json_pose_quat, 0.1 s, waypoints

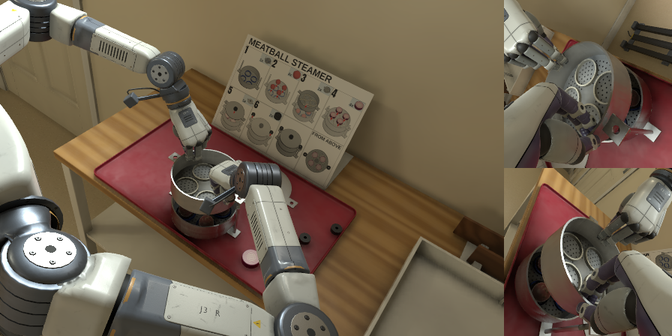R 503 -74 150, 18 6 -98, 11 99 8, 0, tips 15 41 123, 22 53 125, 7 53 125, -10 43 56, -22 42 51. L 523 90 149, 19 8 -98, 11 99 11, 0, tips 16 -40 124, 22 -52 125, 8 -52 126, -10 -43 56, -22 -41 51. Base. Camera 26 -568 952, 53 47 -71, 75 -65 12
{"right": {"position": [0.503, -0.074, 0.150], "rotation": [0.090, 0.057, 0.994, 0.035], "gripper": 0.000, "thumb": [0.015, 0.041, 0.123], "index": [0.022, 0.053, 0.125], "middle": [0.007, 0.053, 0.125], "ring": [-0.010, 0.043, 0.056], "little": [-0.022, 0.042, 0.051]}, "left": {"position": [0.523, 0.090, 0.149], "rotation": [0.093, 0.060, 0.993, 0.048], "gripper": 0.000, "thumb": [0.016, -0.040, 0.124], "index": [0.022, -0.052, 0.125], "middle": [0.008, -0.052, 0.126], "ring": [-0.010, -0.043, 0.056], "little": [-0.022, -0.041, 0.051]}, "base": [0.000, 0.000, 0.000]}

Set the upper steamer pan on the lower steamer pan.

{"right": {"position": [0.502, -0.075, 0.144], "rotation": [0.091, 0.060, 0.993, 0.032], "gripper": 0.001, "thumb": [0.018, 0.064, 0.112], "index": [0.021, 0.042, 0.119], "middle": [0.005, 0.040, 0.117], "little": [-0.021, 0.041, 0.052]}, "left": {"position": [0.523, 0.089, 0.141], "rotation": [0.102, 0.059, 0.992, 0.046], "thumb": [0.017, -0.068, 0.111], "index": [0.020, -0.039, 0.120], "middle": [0.005, -0.038, 0.118], "ring": [-0.011, -0.043, 0.056], "little": [-0.021, -0.040, 0.052]}}
